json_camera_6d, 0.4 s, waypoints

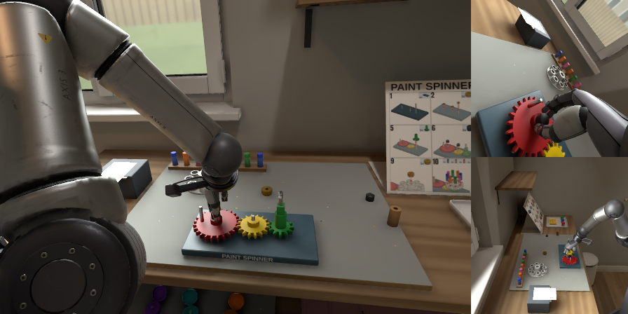R -42 117 608, 6 90 43, -18 -41 89, 20, tips 13 23 105, 20 55 106, 5 56 105, -8 34 55. Base. Camera 435, -6 -90 -43
{"arm": {"position": [-0.042, 0.117, 0.608], "rotation": [-0.981, 0.134, -0.140, -0.183, -0.409, 0.894], "gripper": 0.020, "thumb": [0.013, 0.023, 0.105], "index": [0.020, 0.055, 0.106], "middle": [0.005, 0.056, 0.105], "ring": [-0.008, 0.034, 0.055]}, "base": [0.000, 0.000, 0.000]}

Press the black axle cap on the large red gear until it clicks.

{"arm": {"position": [-0.042, 0.117, 0.608], "rotation": [-0.981, 0.134, -0.140, -0.183, -0.409, 0.894], "gripper": 0.012, "thumb": [0.013, 0.024, 0.105], "index": [0.020, 0.048, 0.106], "middle": [0.005, 0.048, 0.105], "ring": [-0.008, 0.034, 0.055]}, "base": [0.000, 0.000, 0.000]}
